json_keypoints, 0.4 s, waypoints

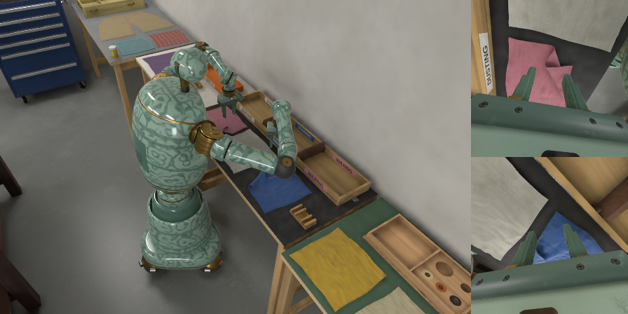R 468 -227 105, 0 -1 -100, 81 -59 0, 46. L 384 92 120, 0 1 -100, -100 -2 0, 46. Base. Camera -321 -1174 1155, 37 63 -68, 86 -50 1
{"right": {"points": [468.1, -226.5, 225.2, 441.2, -208.1, 105.1, 494.7, -246.8, 105.3]}, "left": {"points": [383.9, 91.3, 239.7, 350.9, 91.4, 119.7, 416.8, 92.5, 119.7]}, "base": [0.0, 0.0, 0.000]}

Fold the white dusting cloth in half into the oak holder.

{"right": {"points": [388.8, -190.4, 220.6, 355.7, -186.9, 100.6, 421.2, -195.6, 100.5]}, "left": {"points": [370.5, 47.5, 225.7, 337.4, 47.2, 105.7, 403.3, 48.5, 105.7]}, "base": [-0.1, 0.0, 0.000]}
